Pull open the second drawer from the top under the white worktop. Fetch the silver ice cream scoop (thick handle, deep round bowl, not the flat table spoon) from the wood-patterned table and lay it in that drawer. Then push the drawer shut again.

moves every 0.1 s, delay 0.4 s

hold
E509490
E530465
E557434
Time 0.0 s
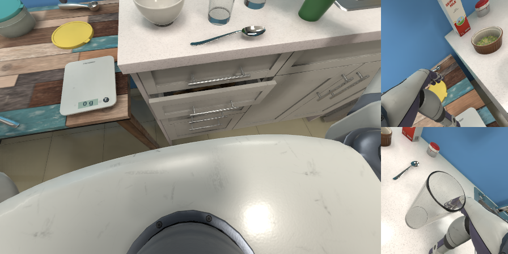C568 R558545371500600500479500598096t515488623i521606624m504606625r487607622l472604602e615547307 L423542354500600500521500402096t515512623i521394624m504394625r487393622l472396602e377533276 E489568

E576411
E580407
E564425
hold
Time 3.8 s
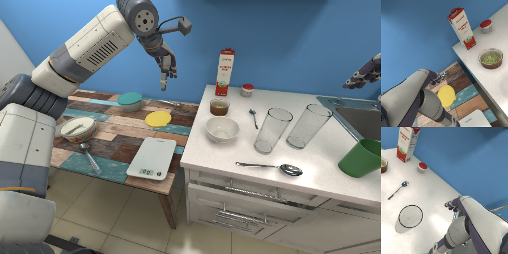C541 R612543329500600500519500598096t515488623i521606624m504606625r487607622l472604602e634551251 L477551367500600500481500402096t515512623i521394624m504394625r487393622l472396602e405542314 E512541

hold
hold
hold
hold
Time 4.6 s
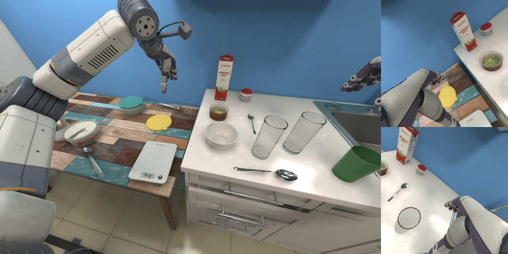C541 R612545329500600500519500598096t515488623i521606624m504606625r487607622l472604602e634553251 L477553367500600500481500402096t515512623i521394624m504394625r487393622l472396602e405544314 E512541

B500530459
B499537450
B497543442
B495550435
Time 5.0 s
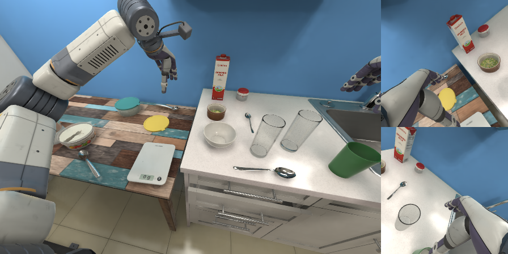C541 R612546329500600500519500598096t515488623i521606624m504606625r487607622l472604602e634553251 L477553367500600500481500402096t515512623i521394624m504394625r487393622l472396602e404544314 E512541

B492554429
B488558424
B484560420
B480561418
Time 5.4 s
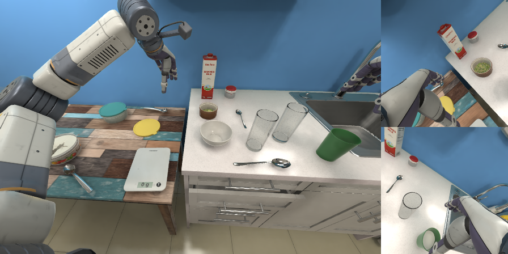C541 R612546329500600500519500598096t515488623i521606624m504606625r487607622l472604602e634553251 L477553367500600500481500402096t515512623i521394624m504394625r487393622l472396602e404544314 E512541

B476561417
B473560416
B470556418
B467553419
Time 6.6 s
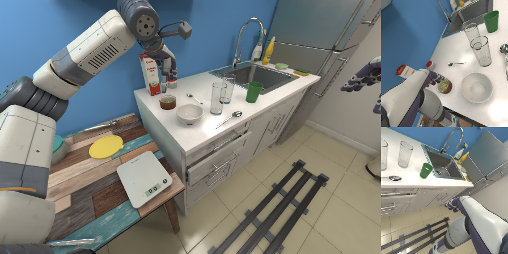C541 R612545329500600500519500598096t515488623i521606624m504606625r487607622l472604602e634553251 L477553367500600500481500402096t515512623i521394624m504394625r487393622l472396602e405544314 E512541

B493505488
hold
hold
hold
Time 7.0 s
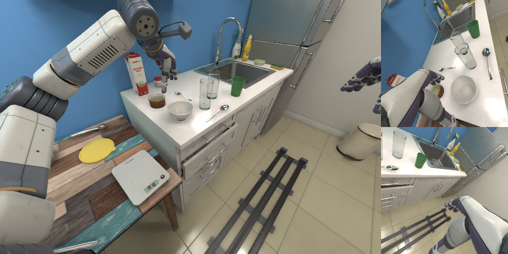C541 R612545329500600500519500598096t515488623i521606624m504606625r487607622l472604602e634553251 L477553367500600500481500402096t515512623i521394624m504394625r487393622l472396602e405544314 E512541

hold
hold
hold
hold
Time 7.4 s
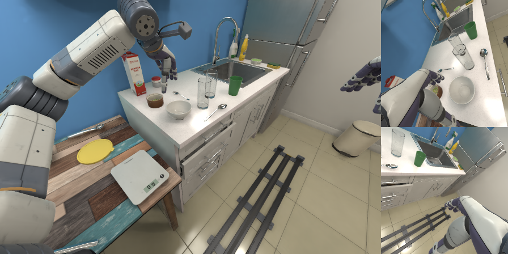C541 R612546329500600500519500598096t515488623i521606624m504606625r487607622l472604602e634553250 L477553367500600500481500402096t515512623i521394624m504394625r487393622l472396602e404544314 E512541

hold
R490513503504497499500t500511501i500489501m500488500r500488500l500491504
R480527507508493499500
R472540509510491499500t500512501i500487500m500488500r500489500l500493503
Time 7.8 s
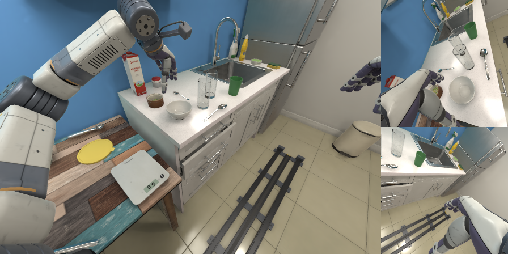C541 R612545329500600500519500598096t515488623i521606624m504606625r487607622l472604602e634553251 L477553367500600500481500402096t515512623i521394624m504394625r487393622l472396602e405544314 E512541

R470545511512490499500t500512500i500489500m500488500r500489500l501493503
R468548512513489499500t500512500i500488500m500488500r500488500l501482503
R468549512513489500500t500512500i500488500m500488500r500488500l500481502
R469549512512489500500t500511500i500488500m500488500r500488500
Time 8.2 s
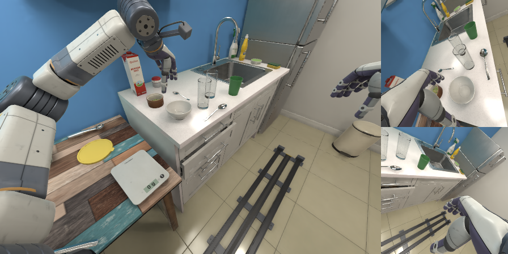C541 R605555332501600509511491599080t515499624i521593625m504594625r488595622l472596606e636558246 L477553367500600500481500402096t515512623i521394624m504394625r487393622l472396602e405544314 E512541

R470550512512488501500t500510500i500490500m500489500r500489500
R469550512512488501500t500508500i500495500m500495500r500495500l500498500
R470550512511488502500t500502500i500497500m500497500r500496500
R470549513511488502500t500499500i500499500
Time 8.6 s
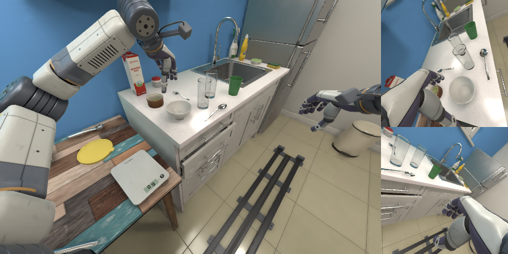C541 R592574337499596526496474596050t515514625i521578625m504579625r488580622l472576609e637567239 L477553367500600500481500402096t515512623i521394624m504394625r487393622l472396602e405544314 E512541

R471550514511488503500t500505499i500496499m500497499
R471551514511488503500t500501500i500499500m500499500
R472551515511488503500t500507499i500497500m500498500
R473550515510487504500t500499500i500502500m500501500
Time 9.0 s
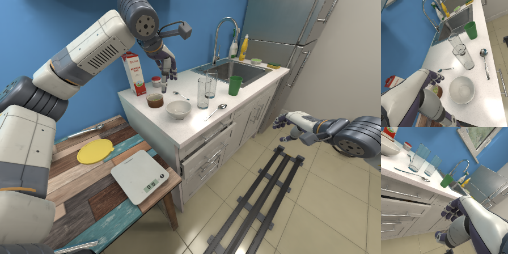C541 R579594343491591540481459589038t515519625i521572625m504573625r488573622l472575609e636577236 L477553367500600500481500402096t515512623i521394624m504394625r487393622l472396602e405544314 E512541

R473549516510487504500t500499500
R473550516510487505500i500502500m500501500
R473550517510486505500
R475547517509486505500
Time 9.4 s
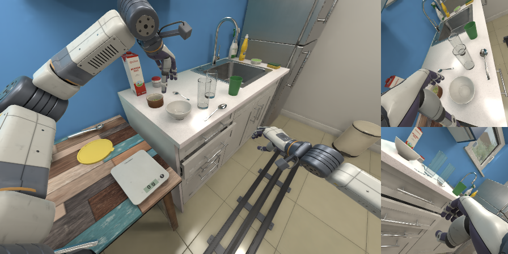C541 R567615349479584551469445578031t515524624i521570625m504571625r488572622l472575609e631589237 L477553367500600500481500402096t515512623i521394624m504394625r487393622l472396602e405544314 E512541

R477542517508487505500
R479539515506488505500
R481535514506489505500
R484530513505491504500
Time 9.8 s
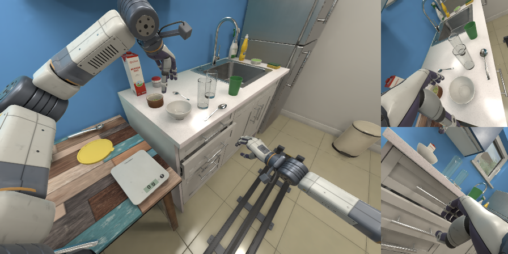C541 R555635355463575556459433562035t515522624i521572625m504572625r488572622l472575609e625596247 L477553367500600500481500402096t515512623i521394624m504394625r487393622l472396602e405544314 E512541

R487524511504492503500
R492514506502495502500
R497505502
hold
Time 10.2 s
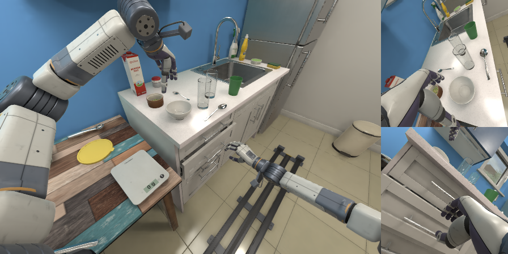C541 R547649361450567555455426550035t515522624i521572625m504572625r488572622l472575609e616598260 L477553367500600500481500402096t515512623i521394624m504394625r487393622l472396602e405544314 E512541

hold
hold
R495508506t500505500i500496500m500495500r500495500l500494500
R489515512
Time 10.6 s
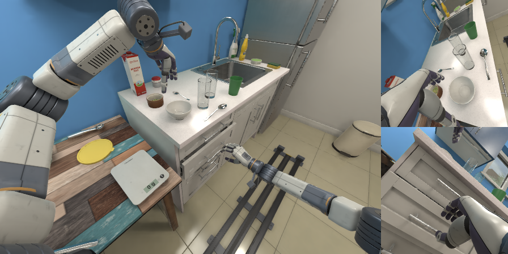C541 R545653363446565554454424546035t515522624i521572625m504572625r488572622l472575609e613599264 L477553367500600500481500402096t515512623i521394624m504394625r487393622l472396602e405544314 E512541

R484520515i500496500m500495500r500494500l500495500
R486519515t500504500i500496500m500495500r500494500l500495500e476507518
R488517513i500496500m500495500r500494500l500495500
R490513512t500503500i500496500m500495500r500494500l500495500
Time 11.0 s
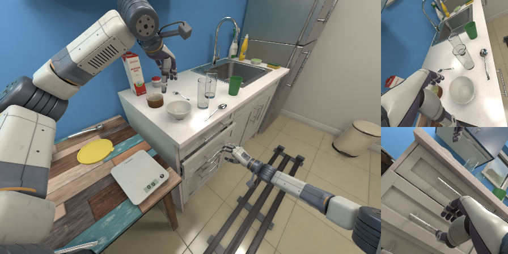C541 R542656365446565554454424546029t515525624i521569625m504568625r488568622l472570609e609601267 L477553367500600500481500402096t515512623i521394624m504394625r487393622l472396602e404544314 E512541

R491512509t500504500i500496500m500495500r500494500l501495500
R492510507t500504500i500496500m500495500r500494500l501495500
R495506504t500504500i500496500m500498500r500497500l500495500
Rt500504500i500495500m500501500r500500499l500496500
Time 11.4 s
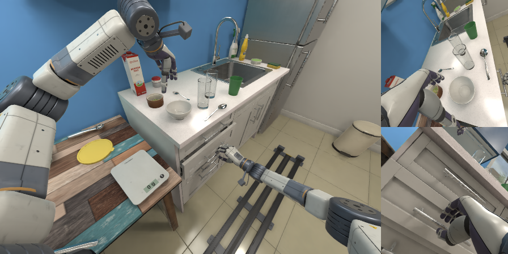C541 R537663370446565554454424546020t515529624i521564625m504563625r488561622l472564609e599604273 L477553367500600500481500402096t515512623i521394624m504394625r487393622l472396602e405544314 E512541

Rt500504500i500495500l500496500
Rt500504500i500495500l500495500
Rt500504500i500499500
Rt500504500i500501500l500497500
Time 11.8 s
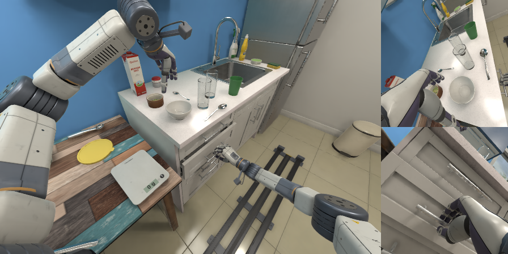C541 R535665372446565554454424546011t515533624i521559625m504559625r487559622l472558609e595606275 L477553367500600500481500402096t515512623i521394624m504394625r487393622l472396602e405544314 E512541

Rt500506498i500495498m500498499l501500500
Rt502518493i499488496m500494498r500498499l500499500
Rt503529485i499482492m500491496r501496499
Rt504531484i499481492m500492497l500498499
Rt504531484r501496499l501496499
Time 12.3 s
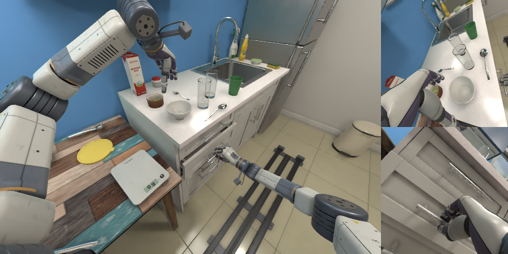C541 R535665372446565554454424546008t515537625i521557626m504561625r487559621l472555609e595606275 L477553367500600500481500402096t515512623i521394624m504394625r487393622l472396602e405544314 E512541

Rl500497499
Rt502531484m501496498r500497499
hold
R503499495i491484492r500497499
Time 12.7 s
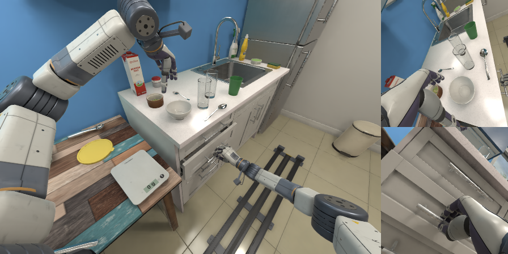C541 R535666372447565554454424546000t516540623i527553625m504556624r488558621l473555609e595606275 L477553367500600500481500402096t515512623i521394624m504394625r487393622l472396602e405544314 E512541

R509499489
R517499480
R524499473t503531484i491482491
R530499467
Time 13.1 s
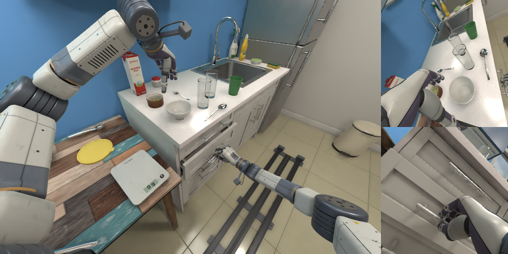C541 R536666372447565554454424546000t517539624i528552625m505555623r488557621l474554609e596606274 L477553367500600500481500402096t515512623i521394624m504394625r487393622l472396602e405544314 E512541

R534499464
R535498463i496482491r500496498l501496499
R536498463
R535498465i498483492l502496499
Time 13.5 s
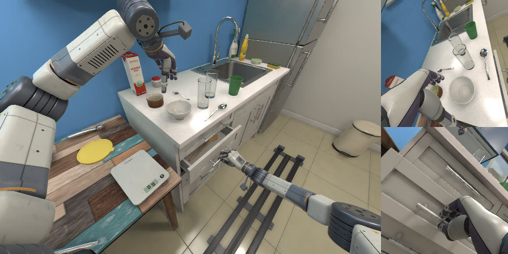C541 R545666363447565555454424546000t516540623i524553625m505555624r488557621l473555609e606605266 L477553367500600500481500402096t515512623i521394624m504394625r487393622l472396602e405544314 E512541

R533498467i501485493
R530498470
R526498474
R523498477
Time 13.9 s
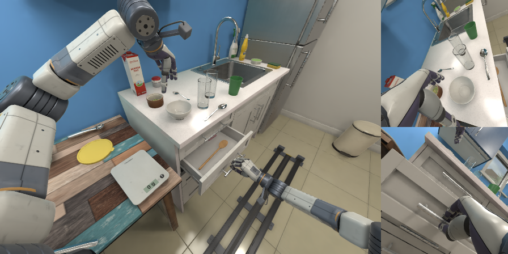C541 R559666348447565554453424546000t515540623i518553625m505555624r487557621l472555609e618601254 L477553367500600500481500402096t515512623i521394624m504394625r487393622l472396602e405544314 E512541

R520498480
R517498483
R514498487
R509498492
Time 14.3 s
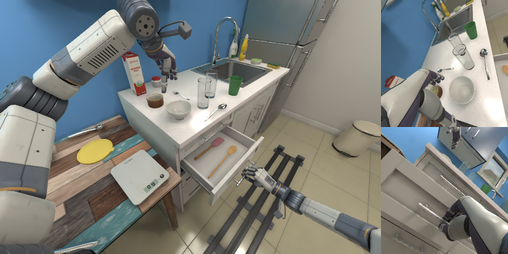C541 R570666337447565554453424546000t515540623i517553624m505555624r487557621l472555609e624598246 L477553367500600500481500402096t515512623i521394624m504394625r487393622l472396602e405544314 E512541

R505498496
hold
hold
Rt505530485l501497499
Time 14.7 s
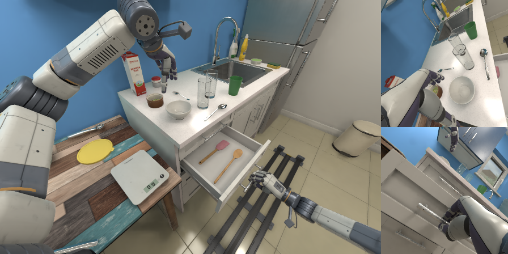C541 R576666331447565554453424546000t515540623i517553624m505555623r487557621l472555609e627596241 L477553367500600500481500402096t515512623i521394624m504394625r487393622l472396602e405544314 E512541

Lr500502501
Li501500500m501500500r500525500l501510505
Li502500500m502500500r501555484l504540505
Li502500500r502559458l507562483
Lr502538446l506552457
Lr501512463l503524456
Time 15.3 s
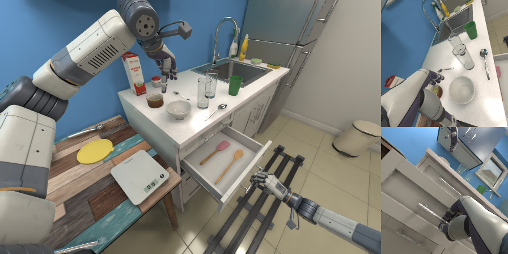C541 R576666331447565554453424546000t515540623i517553624m505555623r487557621l472555609e627595241 L477553367500600500481500402096t515512623i521394624m504394625r487400623l472398603e405544314 E512541

Ri503484493m500497499l500497499 Lr501501485l500502474
Lr501500496l500499493
L496501500500499500500t500494501i501509501m500507500l500499496
Rt503530485i497486494l498497500 L482503501501497499500t500488501i501515501m500512500
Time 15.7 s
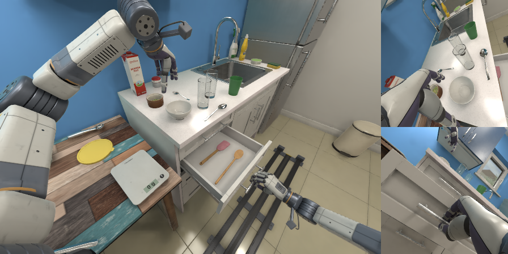C541 R576666331447565554453424546000t515540623i517553624m505555623r487557621l472555609e627595241 L477553367500600500481500402096t515512623i523394624m506394625r490460570l479463569e405544314 E512541

L466507503501494499500t500487501i500514500m500512500
L453512505501492498500t500487500i500511500m500512500
L447516506501491498500t500488500i500512500m500512500
L446519506501491499500t500487500i500513500m500512500
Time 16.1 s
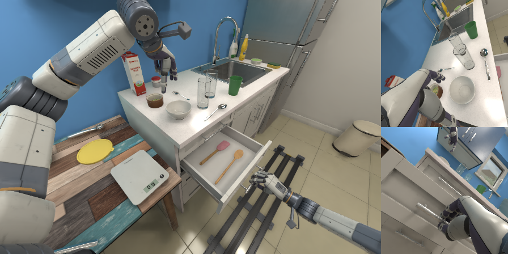C541 R576666331447565554454424546000t517540624i524553625m505554624r487556621l474555609e627595241 L476553367500600500482500402095t515509624i524400625m506398625r490460567l478461561e404544314 E512541

L447521506502491499500t500488500i500506500m500512500e465511471
L447523506502491499500t500496500i500505500m500505500
L447524505501491499500t500497500m500505500
L448525505501492499500t500502500i500501500m501500500
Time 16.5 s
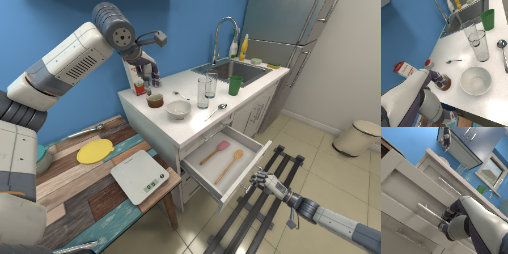C541 R576666331447565554454424546000t516540623i520553625m505555624r487557621l472555609e627595241 L455559369502600502495502400057t515490624i524420625m506416625r491460566l478461560e389550304 E512541

L448526506502492499500t500491499i499504499m500505499r499500499l501500499
L449526506502492499500t500499500i500501500m500501500l501500500
L450527506502492499500t500489499i500506500m500506499r500500498l500500499
Rt502529485i500485493m500497498 L450528506501492499500t500501500i500499500m500499500r500500501l500500501
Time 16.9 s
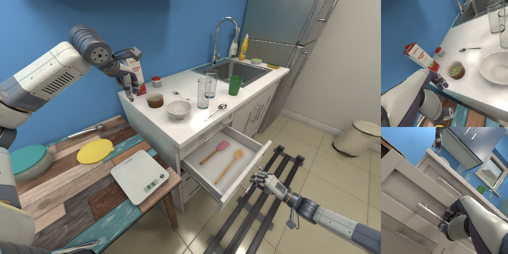C541 R576666331447565554454424546000t516540623i520553625m505555624r487557621l472555609e627595241 L433569372504600504507504400046t515485624i524424625m506423625r491460566l478461560e377554292 E512541

L450528506501492499500i500498500m500499500r500500501
L450528506502492499500
L450529506502492500500
L450529506502492500500
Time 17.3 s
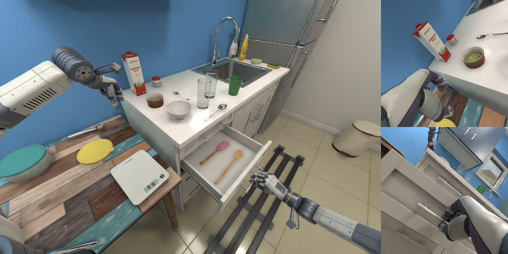C541 R576666331447565554454424546000t516540623i520553625m505555624r487557621l472555609e627595241 L412581374504600507518506402035t515477624i524428625m506427625r490460565l479461559e370558280 E512541

L450529506502492499500
L450529505502492499500
L450529505502492500500
L451528506503491500500
